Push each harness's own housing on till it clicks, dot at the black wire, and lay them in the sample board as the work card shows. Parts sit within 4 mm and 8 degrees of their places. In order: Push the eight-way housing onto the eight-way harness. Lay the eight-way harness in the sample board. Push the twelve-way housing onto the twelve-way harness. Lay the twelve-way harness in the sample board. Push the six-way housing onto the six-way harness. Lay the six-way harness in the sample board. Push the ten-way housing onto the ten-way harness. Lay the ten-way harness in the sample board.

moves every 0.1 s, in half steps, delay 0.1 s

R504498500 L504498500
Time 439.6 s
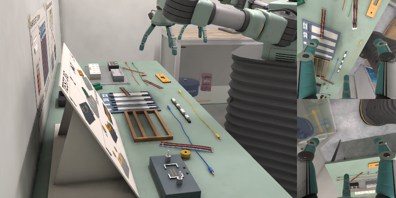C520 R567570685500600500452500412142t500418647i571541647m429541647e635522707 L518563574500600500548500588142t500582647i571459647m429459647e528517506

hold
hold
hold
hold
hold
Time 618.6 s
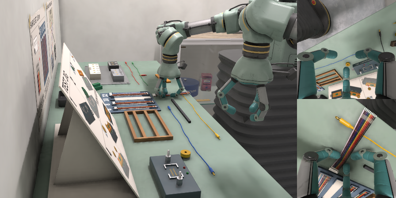C520 R525612568499600506520506402029t500475633i518510632m481511632e528557634 L564577439499600500526500403049t500532633i528484633m472483634e627532411

hold
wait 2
R503500502t500504498i500498500m501497500
Rt500501499i500499500m501499500
Rt500499500i501500500m499500500
Rt500498500i502501500m498501500
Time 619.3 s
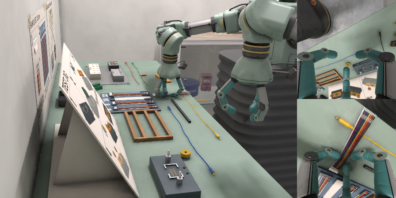C520 R525612568499600506520506402029t500475633i518510632m481511632e528557634 L564577439500600500526500403049t500532633i528484633m472483634e627532411

Rt500496500i504502500m496502500
Rt500495500i505503500m495503500
Ri508505501m493504501
Ri508505502m493504502
Ri508505502m494504502
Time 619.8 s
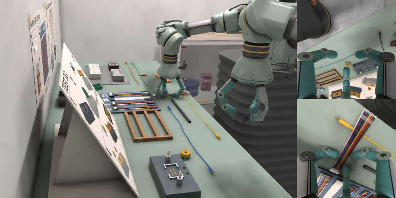C520 R525612568499600506520506402040t500470633i523513631m476514631e528557634 L564577439499600500526500403049t500532633i528484633m472483634e627532411

R503496502496500499500m495503502
R505496504493500499500t500501500i505503502m495503502
R505496504493500499500m496502502
Rm498501502
Ri501500501
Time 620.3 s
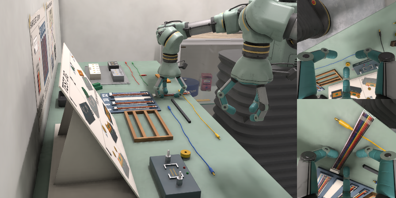C520 R525612568499600503520503402049t500470633i529517633m471517633e529558636 L564577439500600500526500403049t500532633i528484633m472483634e627532411

R502498501i500499501m500500501
Ri497498500m501500501
Rm501500500
Ri497498499m502499500
R503500502498496499500
R505502504498492499500m502499500
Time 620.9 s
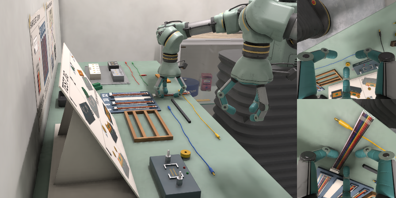C520 R525612568499600503520503402046t500470633i527515633m472516633e529558636 L564577439500600500526500403049t500532633i528484633m472483634e627532411

R505504504m502499500
R505504504
Rm502500500
hold
Rt500506500i496498500m504498500
Rt500514499i490494500m510494500
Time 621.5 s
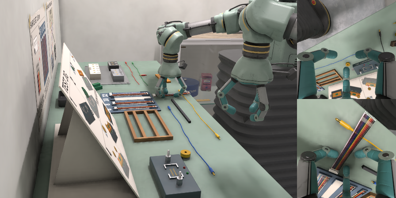C520 R526612568500600502523502403044t500470633i526515632m474515632e529558637 L564577439499600500526500403049t500532633i528484633m472483634e627532411

Ri490494500m510494500
Rt500503500m510494501
Rt500499498i500498498m500498498
Rt500501496i498497496m501497496
R502504504t500502497i499498497m499498497
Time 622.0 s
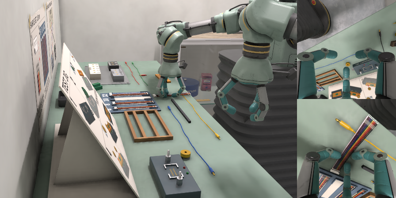C520 R526612568500600502523502403028t500476633i518512632m483512632e529559637 L564577439499600500526500403049t500532633i528484633m472483634e627532411

Rt500505499i497497499m502497499
hold
hold
hold
R502498501
R502494501
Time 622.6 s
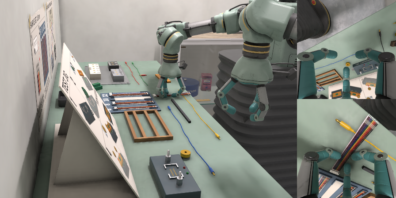C520 R526612568500600502523502403028t500477632i517513632m482512632e529559637 L564577439499600500526500403049t500532633i528484633m472483634e627532411

R499494502503502502500i499495499
R493496502506504502500
R493500502506506502500i498496498m502496498
R496506502506506502500
hold
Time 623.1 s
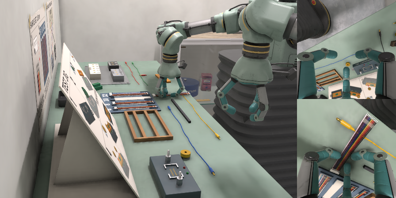C520 R525612568499600505521505402027t500476633i517512632m483512632e528558636 L564577439500600500526500403049t500532633i528484633m472483634e627532411

hold
hold
hold
hold
hold
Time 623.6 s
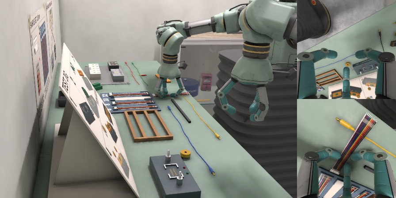C520 R525612568498600506520507402027t500476633i517512631m484512631e528557635 L564577439499600500526500403049t500532633i528484633m472483634e627532411

Rt500506498
R500506503t500508495i494494496m505494496
Rt500511494i491493494m508492494
R499508502i491492494m508492494
Ri494492495
Ri497491496m504491496
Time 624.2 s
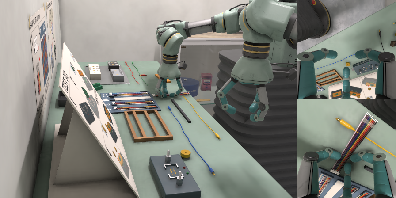C520 R525613568498600506520507402023t500477632i512512630m487512630e528557635 L564577439499600500526500403049t500532633i528484633m472483634e627532411

R502508501
R500508503i499491497m501491497
R499508502
hold
Ri499490498m501490498
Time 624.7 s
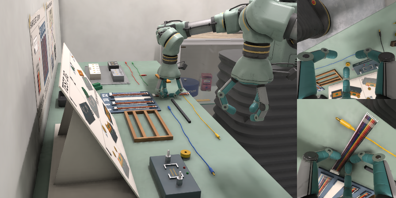C520 R525613568498600507520507402022t500476632i511512629m488512629e528557634 L564577439499600500526500403049t500532633i528484633m472483634e627532411

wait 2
R496508502
R492508501i500490497m500490497
R490508500
R490508500
R490508500i501490498m499489498
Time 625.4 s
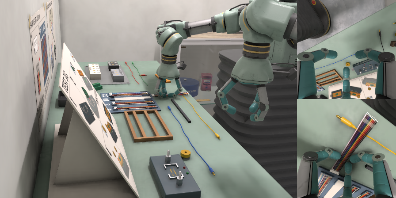C520 R524613568498600507520507402022t500476632i511512630m488512629e528557634 L564577439499600500526500403049t500532633i528484633m472483634e627532411

R492508501
R490508500
R489508501
R489508501
R489508501t500512494i502490497m497489498
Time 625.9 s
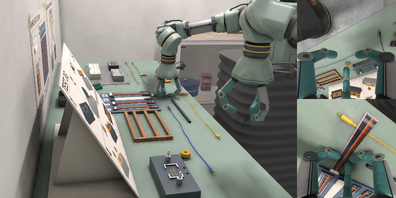C520 R523613568499600507520507402021t500476632i512511630m489511629e528557634 L564577439499600500526500403049t500532633i528484633m472483634e627532411

Rt500511495i496493495m503493496
hold
hold
hold
R499498502t500510497i497493497m500493498
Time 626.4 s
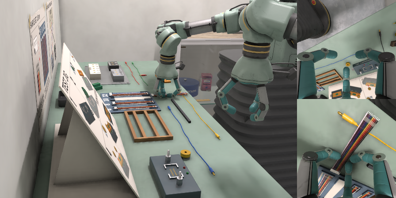C520 R522613568499600507520507402021t500476631i512512629m491512628e528557634 L564577439499600500526500403049t500532633i528484633m472483634e627532411

R505492504t500507498i498496499m500497499
R505490504t500502499i500498500m500498500
Rt500499499i501500500m499500500
Rt500497499i502501500m498501500
Rt500496499i504502500m496502500
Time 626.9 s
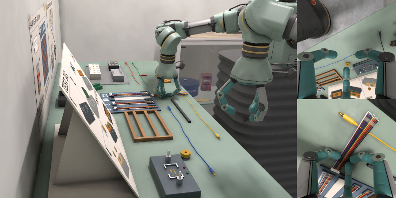C520 R522612568499600506520507402021t500476631i512512629m490512628e528557634 L564577439500600500526500403049t500532633i528484633m472483634e627532411

Rt500493501i510504502m489505502
Rt500496501i511503503m488503503
Ri509502503m489502503
Ri506501502m493500502
R506494502496500499500i503500501
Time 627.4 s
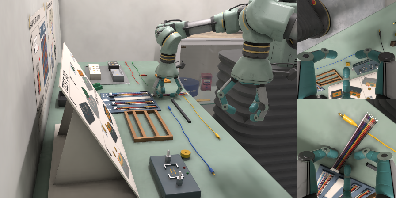C520 R523612568499600506520506402041t500469632i523515632m477515631e528557634 L564577439499600500526500403049t500532633i528484633m472483634e627532411

R508492503491500498500m498500501
R508492503
Ri501500500
R503496502497500500500
hold
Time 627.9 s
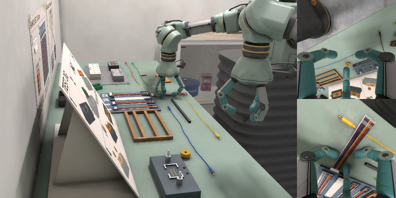C520 R524611568499600502520502402044t500469632i526515632m474515632e529557636 L564577439500600500526500403049t500532633i528484633m472483634e627532411

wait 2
R499502502t500500501
R497506500
R497508500
R498508499
hold
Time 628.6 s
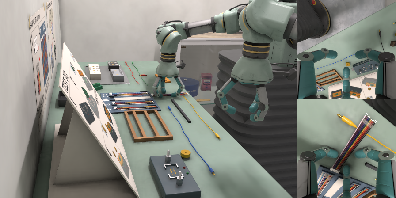C520 R523612568499600502520502402044t500469633i526515633m474515632e529558637 L564577439500600500526500403049t500532633i528484633m472483634e627532411

hold
Rm499500501
Rt500507500i493497501m507496501
Rt500510500i490495501m510494501
Rt500512500i490495501m510494501
Rt500507500i491495500m504497500
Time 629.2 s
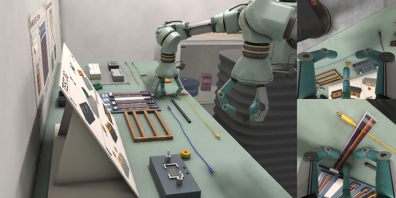C520 R523612567499600502520502402032t500475633i521512632m480512632e529558636 L564577439499600500526500403049t500532633i528484633m472483634e627532411

Rt500500498i500498498m501498498
Rt500501496i499496496m503496495
Ri500496497m503496496
Ri499498498m502497498
Ri499498499
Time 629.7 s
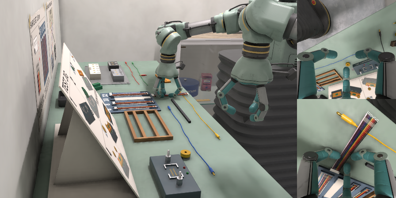C520 R523612567499600502520502402027t500475632i517511631m483511631e529558636 L564577439500600500526500403049t500532633i528484633m472483634e627532411

hold
hold
R500496503
R502494501
R503486502
